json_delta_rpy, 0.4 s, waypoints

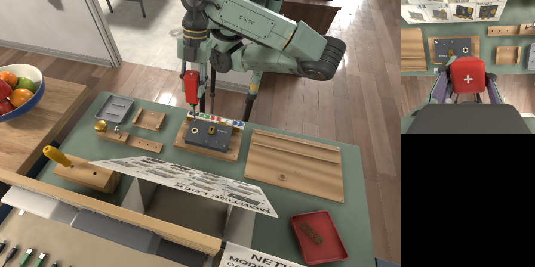R 487 -56 220, 30 0 -95, -3 -100 -1, 43. Base. Camera 931 109 687, -51 -17 -84, -28 96 -2

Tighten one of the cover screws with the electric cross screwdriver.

{"arm": {"position": {"x": 1.0, "y": -0.2, "z": -7.0}, "rotation": {"roll": -0.1, "pitch": 0.5, "yaw": 0.1}, "grip": 0.25}, "base": {"forward": 0.3, "left": -0.6, "turn_left": 0.0}}
